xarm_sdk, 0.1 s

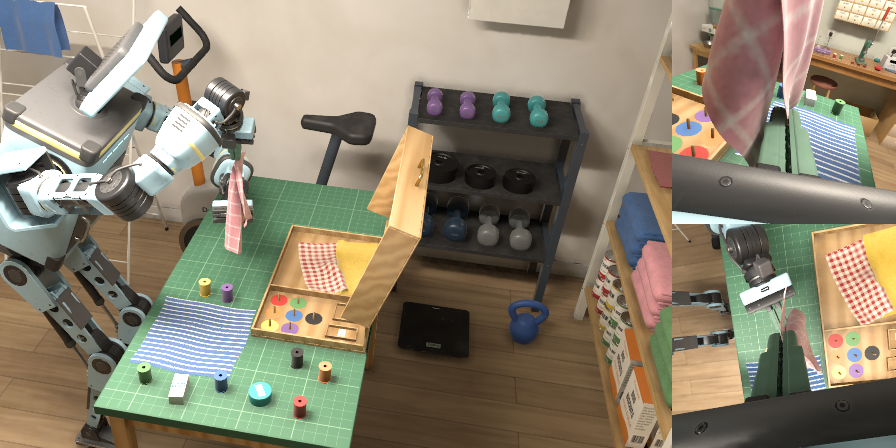R 530 -93 421, -3 39 -92, 100 8 0, 1. L 511 -97 175, 26 -96 -9, -97 -26 -1, 2. Base. Camera 1000 -1550 1280, -12 81 -57, 98 17 4
right.set_servo_cartesian([530.2, -92.6, 421.2, 180.0, -22.9, 94.8])
right.set_gripper_position(11)
left.set_servo_cartesian([511.3, -97.5, 175.3, -171.9, -84.6, -83.1])
left.set_gripper_position(12)
base.move(0.0, 0.0, 0.0)

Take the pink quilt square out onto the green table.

right.set_servo_cartesian([530.2, -92.7, 421.3, 180.0, -22.9, 94.8])
right.set_gripper_position(4)
left.set_servo_cartesian([511.1, -97.5, 175.4, -171.7, -84.6, -83.2])
left.set_gripper_position(8)
